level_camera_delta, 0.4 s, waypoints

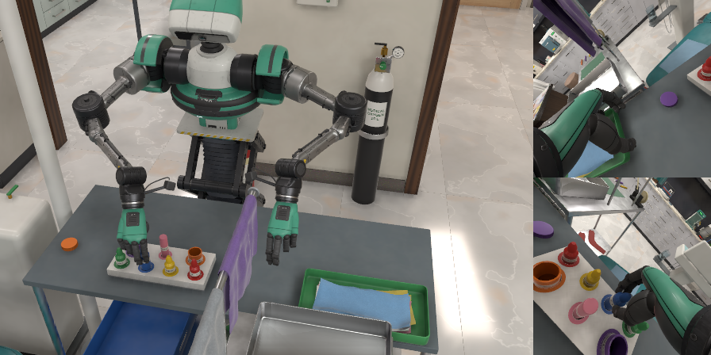R -329 1040 1058, 1 100 0, 10 0 -100, 21, tips 15 28 124, 24 64 126, 6 63 125, -10 42 56, -22 42 51. L 34 986 1023, 1 100 -1, 20 1 98, 61, tips 15 -9 125, 23 -85 126, 6 -85 126, -10 -40 66, -21 -39 59. Base. Camera 1115, 0 59 81, 100 -1 0

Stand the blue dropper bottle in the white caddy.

R499504500499500502486t501515496i499492498m500492497r501499500l501499501 L500500500500502500499t500500500i500501500m500500500r500500500l500500499 B500500500
